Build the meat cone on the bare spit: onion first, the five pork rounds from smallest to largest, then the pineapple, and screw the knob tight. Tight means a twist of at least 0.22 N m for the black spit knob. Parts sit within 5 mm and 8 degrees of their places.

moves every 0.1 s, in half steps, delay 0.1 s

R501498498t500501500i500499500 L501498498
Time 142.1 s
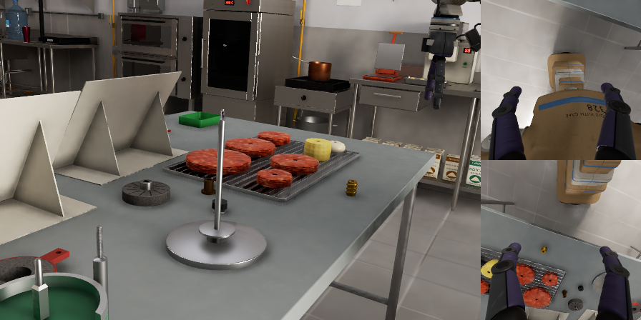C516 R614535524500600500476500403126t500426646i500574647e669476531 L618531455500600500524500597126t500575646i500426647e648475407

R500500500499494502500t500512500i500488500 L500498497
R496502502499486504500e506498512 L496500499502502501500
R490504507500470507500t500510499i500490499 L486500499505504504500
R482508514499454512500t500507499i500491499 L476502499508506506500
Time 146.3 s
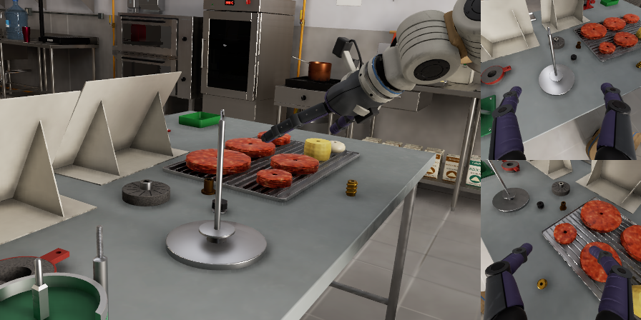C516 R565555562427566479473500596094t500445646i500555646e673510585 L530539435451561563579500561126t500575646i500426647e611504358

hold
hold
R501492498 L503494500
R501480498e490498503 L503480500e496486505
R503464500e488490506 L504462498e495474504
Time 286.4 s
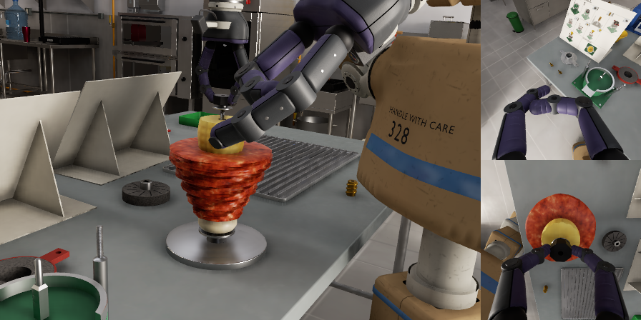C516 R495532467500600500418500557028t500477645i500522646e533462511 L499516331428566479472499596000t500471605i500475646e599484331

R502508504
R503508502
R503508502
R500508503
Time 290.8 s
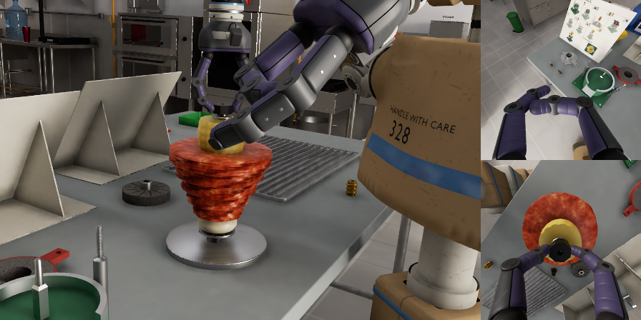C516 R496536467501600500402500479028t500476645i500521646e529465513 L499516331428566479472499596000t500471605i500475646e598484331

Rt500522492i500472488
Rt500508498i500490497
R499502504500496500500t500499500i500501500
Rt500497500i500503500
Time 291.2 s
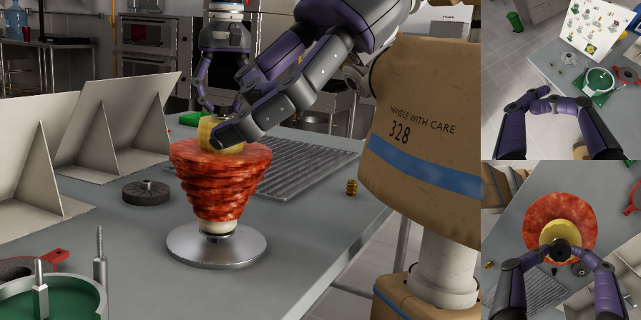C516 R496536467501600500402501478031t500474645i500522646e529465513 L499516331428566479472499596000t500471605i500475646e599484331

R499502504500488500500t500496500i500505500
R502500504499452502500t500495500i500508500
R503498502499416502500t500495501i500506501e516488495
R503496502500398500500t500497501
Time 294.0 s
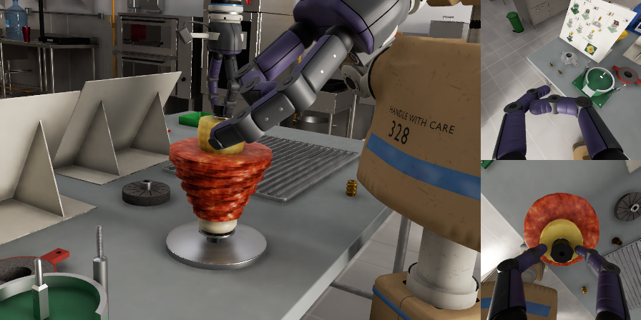C516 R495537467500600500443500582045t500469646i500531647e532462513 L499516331428566479472499596000t500471605i500475646e599484330

R503498502500404500500
R500498503500440500500
R500498503500478500500
hold
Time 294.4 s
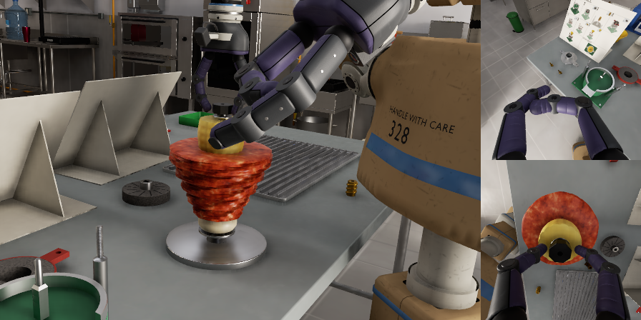C516 R495536467500600501412500548045t500469646i500531647e532462512 L499516331428566479472499596000t500472605i500475646e599484330

R503498502
Rt500505500i500494500
R503498502499502502500i500490500
R502498504499504502500t500505500i500495500
R502498504498504499500t500505500i500495500
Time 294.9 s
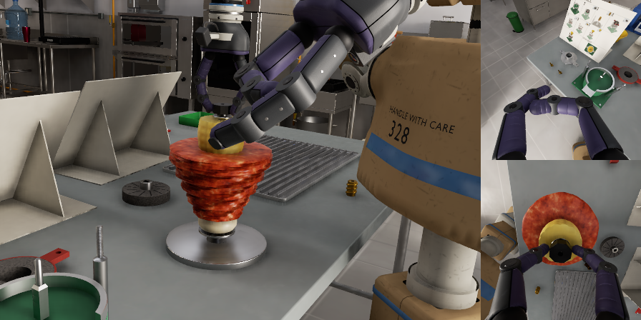C516 R495537467500600500412500548035t500474646i500525647e532462513 L499516331428566479472499596000t500471605i500475646e599484330

R502498501498512499500t500501500i500498500
R500498503500548500500t500511496i500482494
R502498504500584500500t500522491i500467485
R503500502500600500500t500526488i500462480
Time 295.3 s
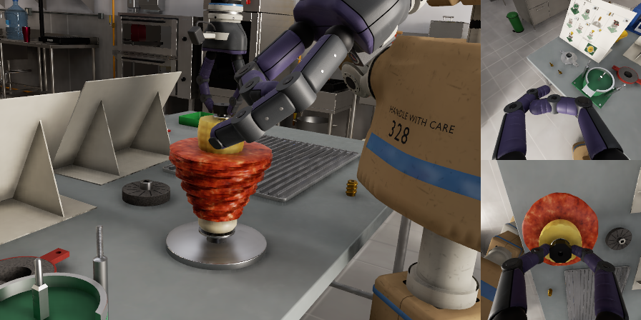C516 R495537467500600500428500569030t500476646i500523647e531462513 L499516331428566479472499596000t500471605i500475646e599484330

R503498502500604500500t500524490i500464482e490508493
R503498502500604500500
R504498501500602500500t500523491i500465483e499502492
R504498501500604500500e503498492
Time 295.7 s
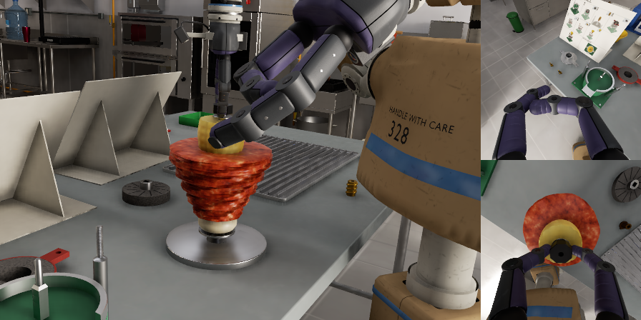C516 R495537467500600500498500600029t500478645i500523646e529465514 L499516331428566479472499596000t500472605i500475646e599484330

R506498499500604500500t500522491e500500493
R504498498500604500500
R505498496500602500500e496502492
R504498495500604500500e503496492
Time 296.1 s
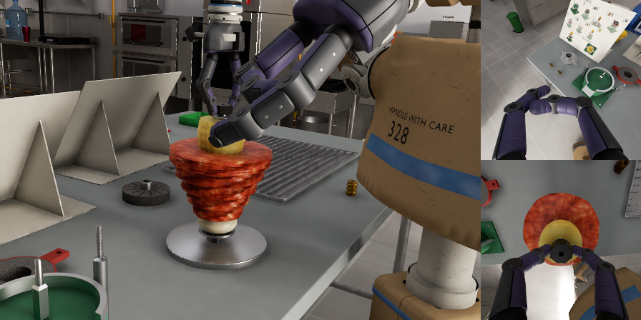C516 R495537468500600500570500572029t500478645i500523646e529465513 L499516331428566479472500596000t500471605i500475646e599484330

R504498495500604500500
R502496494499602502500e498504493
R500498493499604502500e505498494
R500498493500602500500
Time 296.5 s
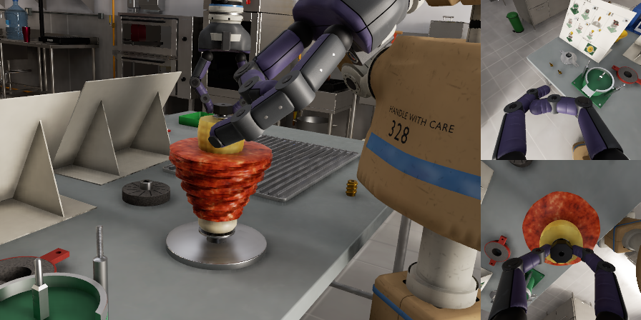C516 R496537468500600500600500500029t500478645i500523646e529464513 L499516331428566479472500596000t500472605i500475646e599484330

R500496493500604500500e499502492
R498498493499604502500e502500494
R498498493500602503500e499500494
R496498495500606503500e499500494
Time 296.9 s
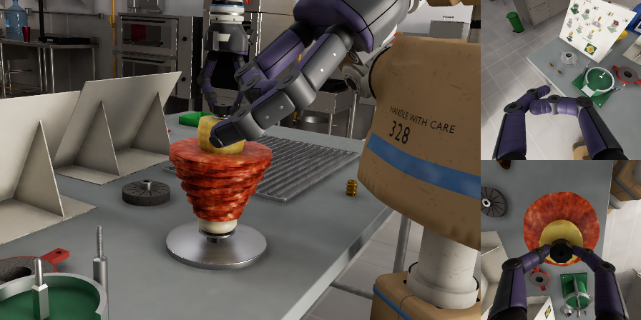C516 R496537468501600500571500429029t500478645i500523646e529464513 L499516331428566479472500596000t500471605i500475646e598484331

R495498494499604502500e499502494
R495498496499604502500e498502496
R494498498499604502500e498502496
R494498498500602503500e500500497
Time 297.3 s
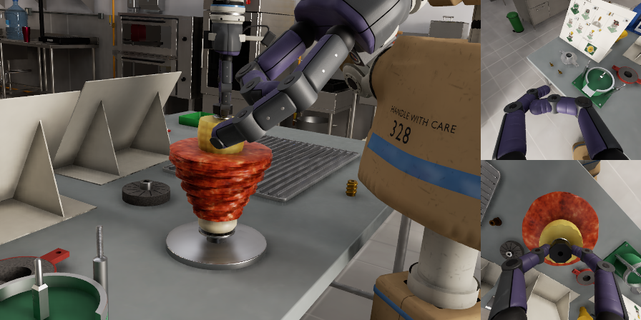C516 R497537467501600500499500400029t500477645i500522646e529464513 L499516331428566479472499596000t500472605i500475646e598484331

R494498501500604503500e501500496
R493498502499606502500e500500497
R495498504499606502500i500468485
R496498505499606502500e493506500
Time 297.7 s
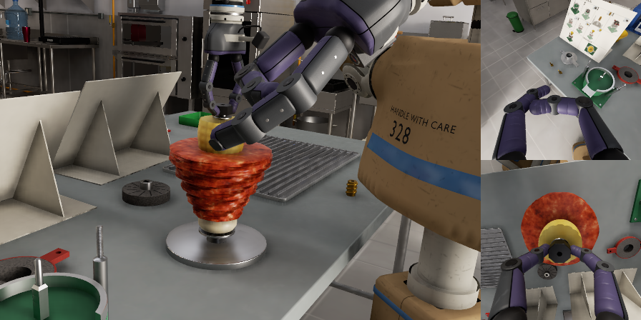C516 R496537467501600500422501437029t500475646i500521646e528465513 L499516331428566479472499596000t500471605i500475646e598484331

R496498505499600502500e500500497
R499498504502562501500
hold
hold
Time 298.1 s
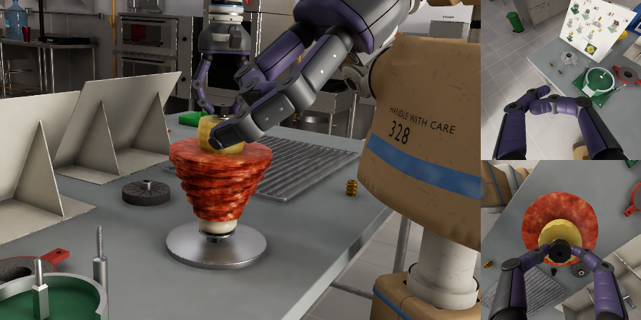C516 R496537467501600501402501480029t500476646i500521646e529465513 L499516331428566479472499596000t500471605i500475646e598484331

R499498504499500502500
hold
hold
R499498504500496500500t500518494i500476490
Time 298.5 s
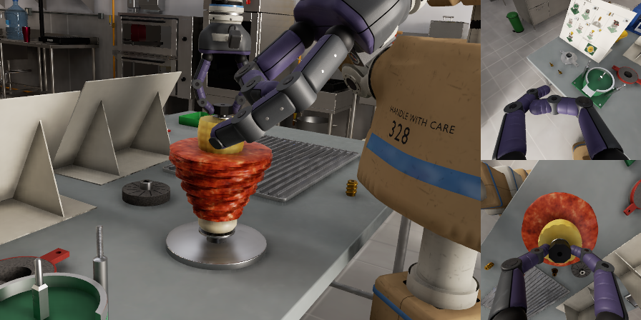C516 R496537467500600500402500480029t500476646i500521646e528465513 L499516331428566479472499596000t500472605i500475646e599484331

R499498504500494500500t500506498i500491497
R501498506499494502500t500499500i500501500
R501498506499488502500t500497500i500503500
R501498506500452500500t500496500i500505500
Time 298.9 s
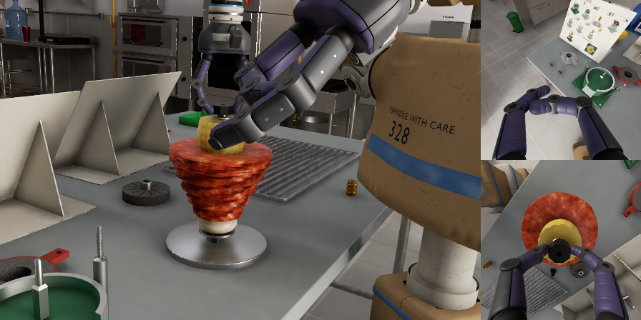C516 R496537467500600500403500477032t500473646i500522646e529465513 L499516331428566479472499596000t500471605i500475646e599484331

R502498504500414500500t500494500i500509500
R503498502500398500500t500495500i500507500
R502498501500394500500t500499500
R502498501500396500500i500501500e505498494
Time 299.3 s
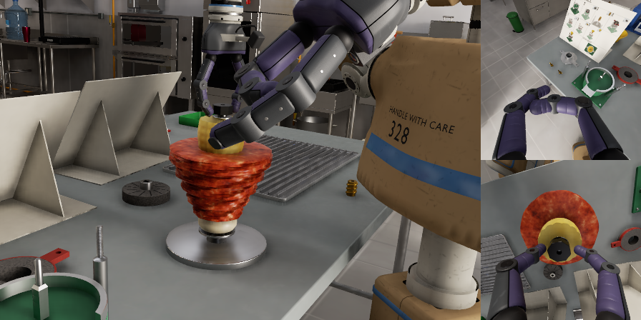C516 R495537467500600500435500424046t500467646i500530646e531463513 L499516331428566479472499596000t500472605i500475646e599484330

R502498504500396500500
R502498504498398499500t500501500e497502498
R502498504498396499500e491506498
R500498503500394500500
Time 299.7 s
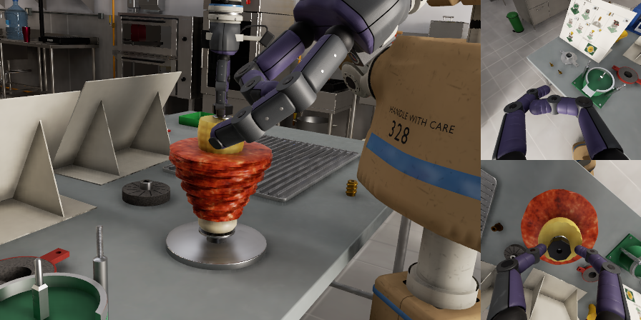C516 R495537467501600500508500400045t500469646i500530646e532462513 L499516331428566479472499596000t500471605i500475646e599484330

R502498501500396500500e499502494
R503498502499396502500e492506497
R502498504500398500500
R502498504500396500500e500502493
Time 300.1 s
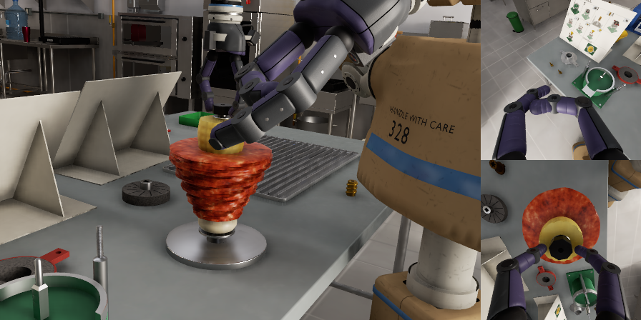C516 R495537467500600500577500436045t500469646i500530646e531463513 L499516331428566479472499596000t500472605i500475646e599484330

R503498502500396500500e492506497
R503500502500396500500
R502498501500396500500e501500496
R503498502500394500500e495504496
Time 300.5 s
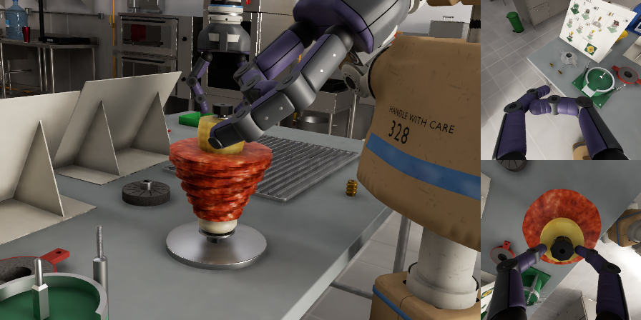C516 R495537467500600500600500510045t500469646i500530646e531463513 L499516331428566479472499596000t500471605i500475646e599484330

R502498504500396500500
R502498504498394499500e501502496
R503498502498394499500e495506496
R500498503499396502500e492506497
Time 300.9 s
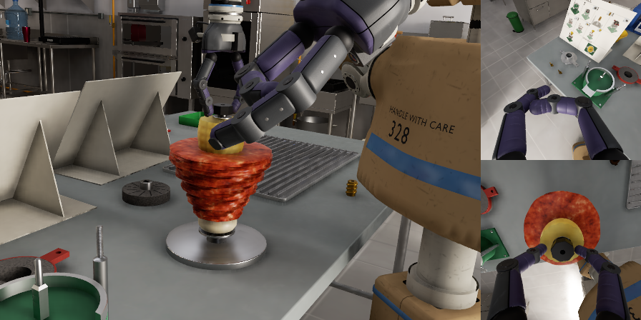C516 R496537467501600500563499578045t500469646i500530646e532462513 L499516331428566479472499596000t500471605i500475646e599484330

R500498503499398502500
R503498502500396500500e499502494
R503498502500396500500e494506495
R500498503500396500500
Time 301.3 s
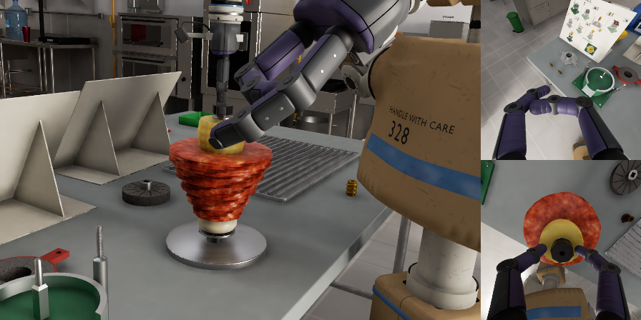C516 R495537467500600500488500599045t500469646i500530646e532463513 L499516331428566479472499596000t500472605i500475646e599484330

R502498504500396500500e499500494
R503498502500396500500
R503498502498404499500
R502498504498438499500
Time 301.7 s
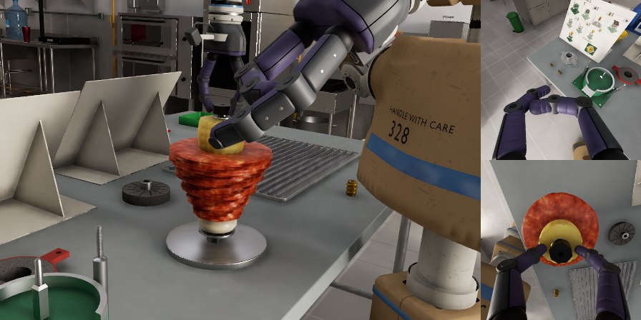C516 R495537467500600500422500563045t500469646i500530646e532462513 L499516331428566479472499596000t500471605i500475646e599484330

hold
hold
R502498501
Rt500506500i500495500
R503498502500502500500t500503500i500496500
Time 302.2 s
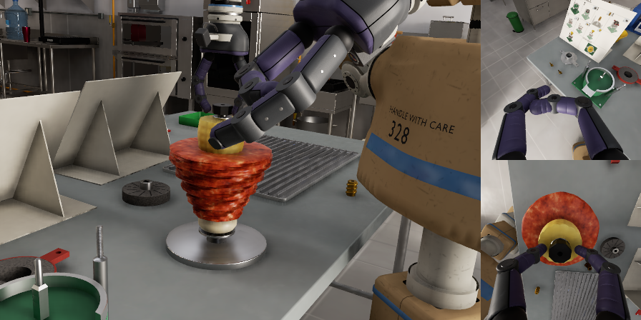C516 R495537467500600500412501548045t500469646i500530646e533461513 L499516331428566479472499596000t500472605i500475646e599484330

R503498502500504500500t500512497i500482495
R503498502500504500500t500505500i500496500
R500498503500512500500t500499501i500501501
R500498503500546500500t500510497i500484495
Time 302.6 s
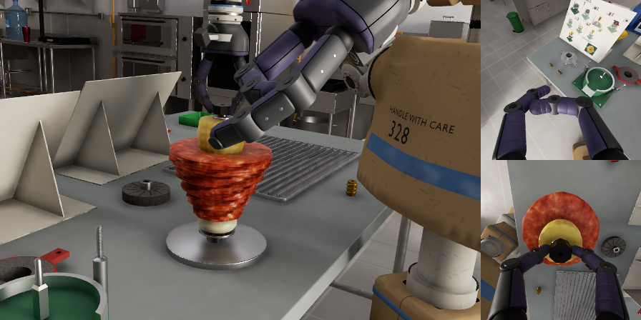C516 R495537467501600500413501549032t500476645i500524645e533461513 L499516331428566479472499596000t500471605i500475646e599484330

R502498504502584501500t500522491i500468486
R502498504502602501500t500529487i500460479
R503498502500604500500
R503498502499606502500t500528487i500460478e487510498
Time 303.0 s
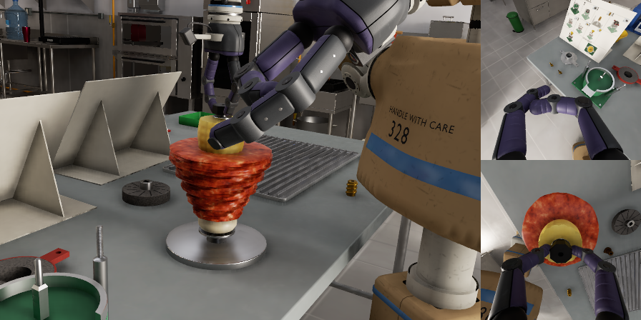C516 R495537467500600501450500587029t500477645i500522646e530463513 L499516331428566479472499596000t500471605i500475646e599484330

R504498501500602500500e496502495
R504498501500604500500t500527488e500500493
R504498498500604500500e500502493
R504496498500604500500e498502493
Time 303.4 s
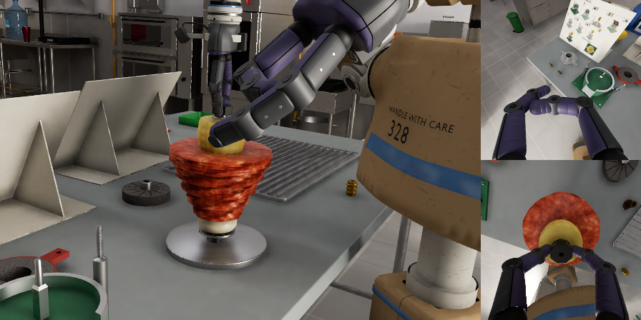C516 R495537468500600500527500596028t500478645i500523645e529464513 L499516331428566479472499596000t500471605i500475646e599484330

R504496498500604500500e495504494
R504498495500604500500e498502493
R504498495500602500500e503500492
R504496495499604502500
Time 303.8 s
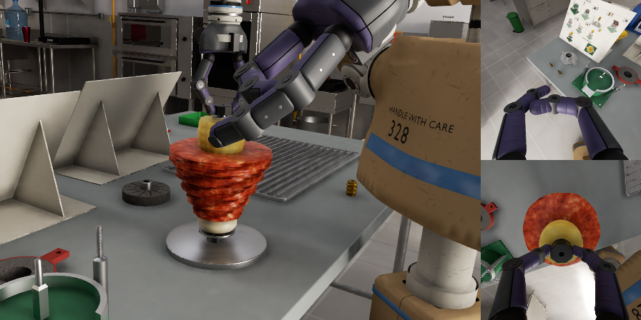C516 R495537468501600500588499548028t500478645i500523646e529464514 L499516331428566479472500596000t500471605i500475646e599484330

R502496494500604503500e499502492
R500498493500604500500e500500490
R500498493500606500500e499500492
R498498493499602502500e502500494
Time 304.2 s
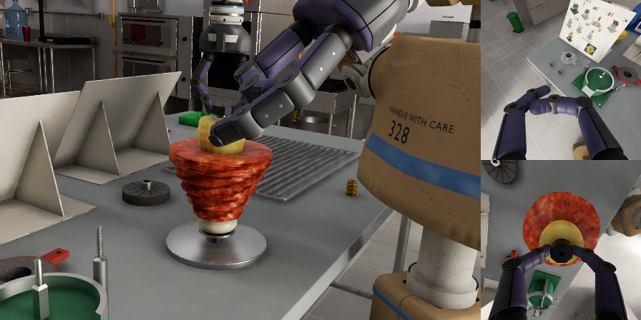C516 R496537468501600500593499462028t500478645i500523646e529464513 L499516331428566479472500596000t500472605i500475646e598484331

R498498493499604502500
R498496493499604502500e498502493
R496498495500604500500e503498492
R495498496500604503500e502498494
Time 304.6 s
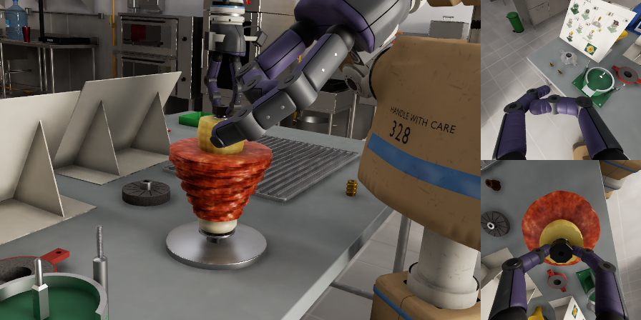C516 R496537468501600500547500412028t500478645i500523646e529465513 L499516331428566479472499596000t500471605i500475646e598484331

R495498496500604503500t500526488i500461479e501500496
R494498498499602502500e501500496
R493498500499604502500
R494498501499604502500e497502498
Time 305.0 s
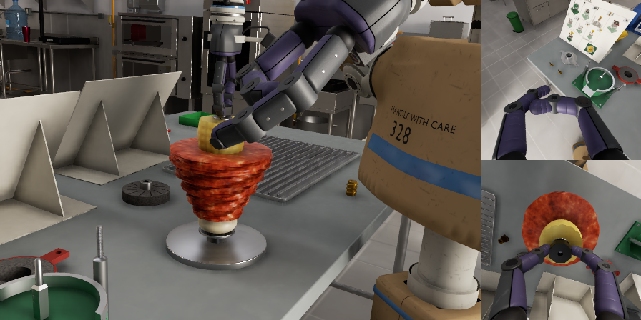C516 R496537467501600500470501405028t500476645i500521645e529464513 L499516331428566479472499596000t500472605i500475646e598484331

R495498504499604502500t500529487i500462480
R496498505500604503500e500500497
R496498505500596500500
R499498504499562502500
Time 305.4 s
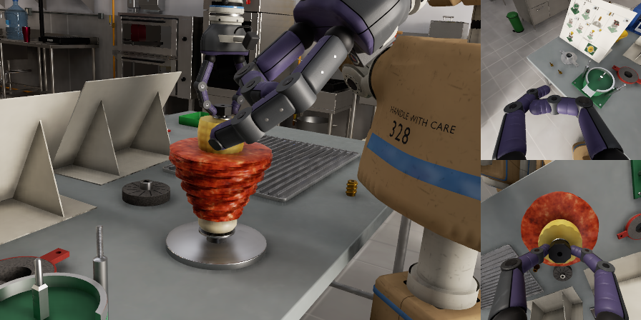C516 R496537467501600500411501454028t500476645i500521645e528465513 L499516331428566479472499596000t500471605i500475646e598484331

R499498504
hold
hold
R499498504500498500500t500523491i500470486
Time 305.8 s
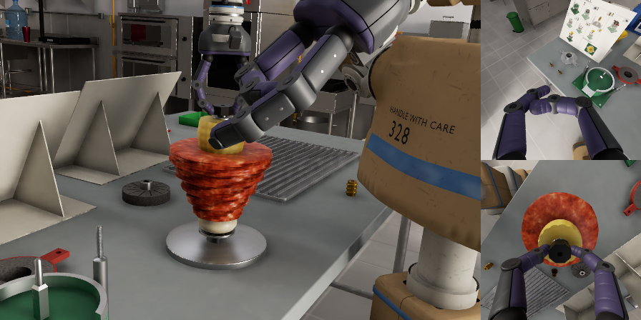C516 R496537467500600500402500480028t500476645i500521645e527466514 L499516331428566479472499596000t500471605i500475646e599484331

R499498504500496500500t500508498i500489497
R499498504500494500500t500499500i500501500
R499498504500486500500t500497500i500503500
R501498506499452502500t500496500i500505500e512490494
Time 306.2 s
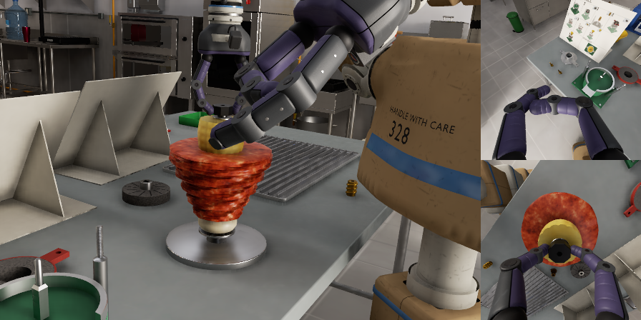C516 R496537467501600500403501477032t500473646i500522646e527466513 L499516331428566479472499596000t500472605i500475646e599484331

R502498504499416502500t500495500i500508500
R503498502500398500500t500495500i500506501
R503498502500394500500t500498500
R500498503500394500500t500501500e504496495
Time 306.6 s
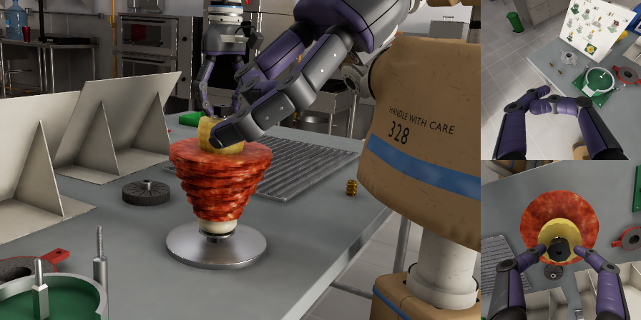C516 R495537467501600500435501424045t500468646i500529646e530463513 L499516331428566479472499596000t500471605i500475646e599484331

R502498504500396500500i500501500e497502498
R503498502500396500500e494504498
R503498502500396500500
R500498503500394500500e499502494
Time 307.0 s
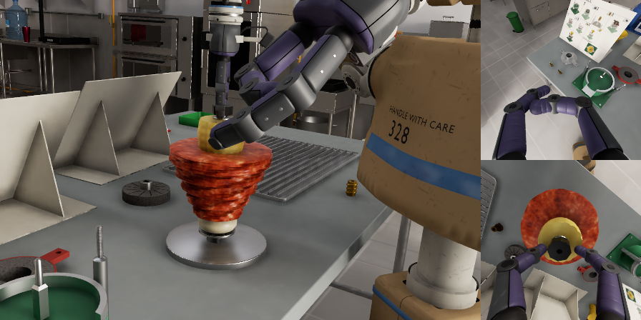C516 R495537467500600500518500402045t500469646i500530646e531462513 L499516331428566479472499596000t500472605i500475646e599484330

R503498502498396499500e494506495
R503498502498396499500
R502498504500394500500e499502494
R503498502500396500500e495506494
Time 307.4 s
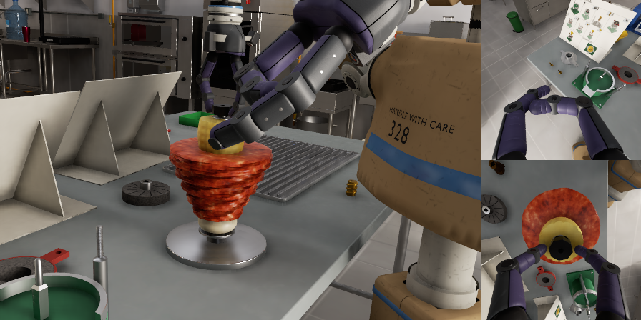C516 R495537467501600500577500436045t500469646i500530646e531462513 L499516331428566479472499596000t500471605i500475646e599484330

R502498501500396500500
R500498503499396502500e499500494
R502498504499396502500e494504498
R502498504500394500500
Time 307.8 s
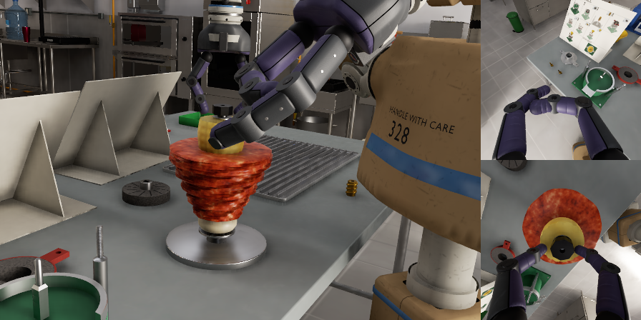C516 R495537467500600500600500510045t500469646i500530646e531462513 L499516331428566479472499596000t500472605i500475646e599484330

R503498502500396500500e498502493
R503498502500396500500e491506496
R502498504500394500500
R500498503500396500500e499502494
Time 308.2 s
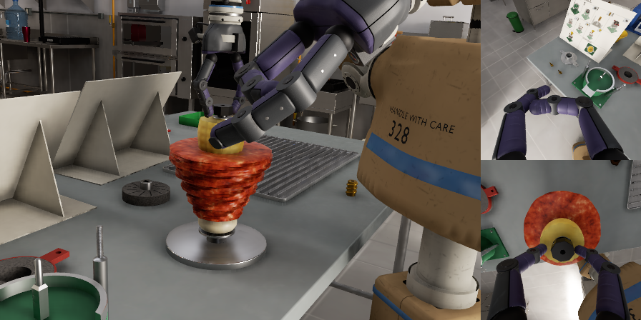C516 R495537467500600500563500578045t500469646i500530646e531463513 L499516331428566479472499596000t500471605i500475646e599484330

R503498502500396500500e494506495
R503498502498398499500
R502498504498398499500e500502497
R502498504500396500500e494506495
